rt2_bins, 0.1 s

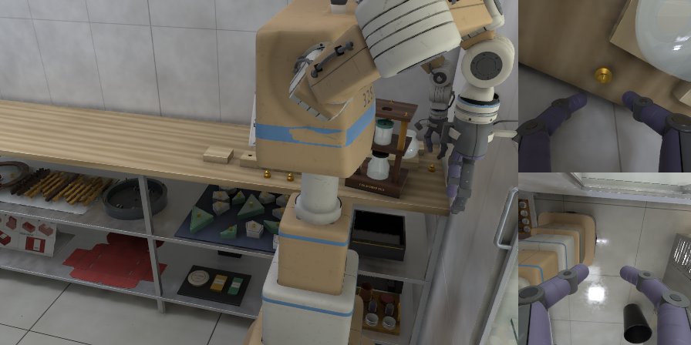R 265 -331 421, 0 0 -100, 3 -100 0, 33, tips 0 -25 146, 0 24 147. L 356 565 77, 10 6 -99, -50 86 0, 37, tips 0 27 146, 0 -27 147. Base. Camera 111 -1041 838, -22 84 -49, 97 25 0

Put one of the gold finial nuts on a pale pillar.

0 128 128 128 128 128 128 188 128 128 128 128 128 128 128 127 124 128 128 128 181 128 128 128 128 128 128 128 128 128
